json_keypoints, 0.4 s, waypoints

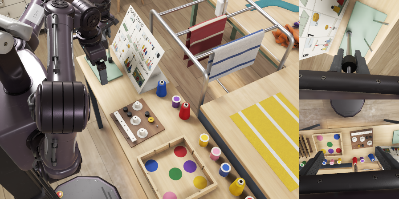R 282 5 620, 0 0 -100, 0 100 0, 110. L 509 564 215, 0 0 -100, -95 -31 0, 23. Base. Camera 126 -639 1327, 28 52 -81, 88 -48 0
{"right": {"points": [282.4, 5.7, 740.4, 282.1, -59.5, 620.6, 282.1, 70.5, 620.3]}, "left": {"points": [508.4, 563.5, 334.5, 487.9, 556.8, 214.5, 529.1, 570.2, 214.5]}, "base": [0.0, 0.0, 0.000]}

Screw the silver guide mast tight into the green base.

{"right": {"points": [282.4, 5.9, 740.5, 282.2, -59.3, 620.6, 282.1, 70.7, 620.3]}, "left": {"points": [508.0, 563.7, 334.2, 482.2, 555.2, 214.2, 533.8, 571.9, 214.2]}, "base": [-0.1, -0.1, 0.000]}
